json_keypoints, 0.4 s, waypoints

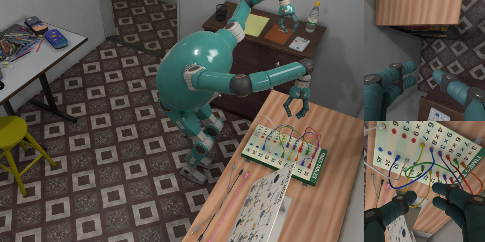R 581 -194 1020, 8 -27 -96, 90 44 -5, 22, tips 0 -20 145, 12 19 147, -12 19 147. L 367 402 1077, 46 -21 -86, -89 -6 -46, 22, tips 0 20 145, 12 -19 146, -12 -19 147. Base. Camera 687 -1478 2193, -33 61 -72, 88 48 0
{"right": {"points": [570.8, -162.3, 1135.6, 561.9, -203.5, 1021.3, 599.3, -185.3, 1019.4], "thumb": [0.0, -19.7, 145.4], "index": [11.5, 18.9, 146.6], "middle": [-11.5, 19.1, 146.7]}, "left": {"points": [312.2, 428.1, 1181.1, 348.2, 401.3, 1067.8, 385.5, 403.7, 1087.0], "thumb": [0.0, 20.2, 145.3], "index": [11.5, -18.9, 146.3], "middle": [-11.5, -19.0, 146.7]}, "base": [0.0, 0.0, 0.000]}

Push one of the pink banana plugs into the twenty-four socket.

{"right": {"points": [570.5, -162.7, 1135.8, 561.5, -203.8, 1021.4, 599.1, -185.5, 1019.6], "thumb": [0.0, -20.0, 145.5], "index": [11.5, 19.3, 146.7], "middle": [-11.5, 18.5, 146.5]}, "left": {"points": [311.8, 427.8, 1181.3, 348.0, 401.1, 1068.1, 385.2, 403.4, 1087.2], "thumb": [0.0, 20.0, 145.9], "index": [11.5, -18.3, 146.5], "middle": [-11.5, -19.4, 146.8]}, "base": [-37.9, -64.2, 0.000]}
